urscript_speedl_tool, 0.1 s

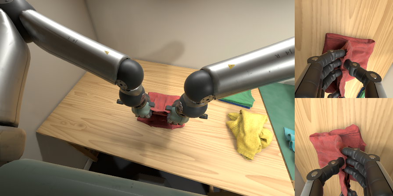R 123 503 297, -1 92 40, -18 39 -90, 1, tips 0 -7 143, 23 6 145, 0 12 147, -23 6 145. L -7 503 327, 16 91 37, 18 -40 90, 2, tips 0 8 143, 23 -7 145, 0 -11 147, -23 -5 145. Base. Head 10 52. Camera 599, 0 79 61, 100 0 0

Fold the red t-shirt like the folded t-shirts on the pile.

speedl(in_tool([0.003, -0.075, -0.042, -0.08, -0.02, 0.03]), a=5) # right
rq_move(254) # right
set_thumb([0.000, 0.010, -0.003]) # right
set_index([0.000, 0.000, 0.000]) # right
set_middle([0.000, 0.000, 0.000]) # right
set_ring([0.000, 0.000, 0.000]) # right
speedl(in_tool([-0.001, 0.072, -0.040, 0.07, 0.00, -0.02]), a=5) # left
rq_move(255) # left
set_thumb([0.000, 0.000, 0.000]) # left
set_index([0.000, 0.000, 0.000]) # left
set_middle([0.000, 0.000, 0.000]) # left
set_ring([0.000, 0.000, 0.000]) # left
set_base([0.000, 0.000, 0.00])
set_head([0.00, 0.00])
